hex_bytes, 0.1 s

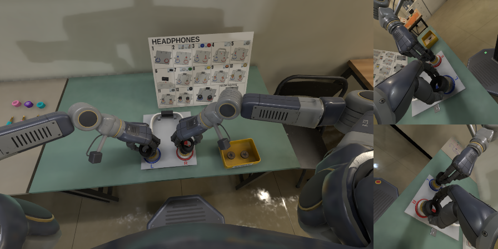R 5 572 249, 0 100 0, -100 0 -10, 41, tips 14 19 124, 23 75 125, 6 76 125, -10 43 56, -22 42 51. L -151 571 228, 0 100 0, -100 0 -9, 41, tips 15 -18 124, 24 -74 125, 7 -74 125, -10 -42 56, -22 -42 51. Base. Head -5 60. Camera 1455, 0 87 50, 100 0 0

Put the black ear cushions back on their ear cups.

816826813800800800B6C8008008008008008008008008008008008008008008008047D2811800800800B9B800800800800800800800800800800800800800800800800800800800800
